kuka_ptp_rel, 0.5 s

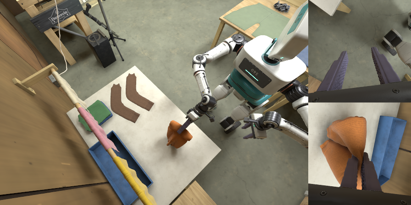R joints 88 6 -80 69 46 -71 148, 703 23 179, 72 10 -69, 68 9 73, 8. L joints 100 59 -81 120 104 -103 25, 374 248 171, 0 0 -100, -60 -80 0, 52. Torso joints 281. Base. Camera 946 165 1152, -20 -37 -91, -84 54 -4

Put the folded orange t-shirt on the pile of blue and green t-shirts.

R: PTP_REL {A1 -9.61, A2 4.31, A3 -1.54, A4 13.89, A5 -17.99, A6 -0.54, A7 11.67}
R: GRIP(5.0)
L: PTP_REL {A1 -0.16, A2 0.04, A3 -0.09, A4 0.02, A5 -0.17, A6 0.15, A7 -0.07}
SET_torso({t1 1.2})
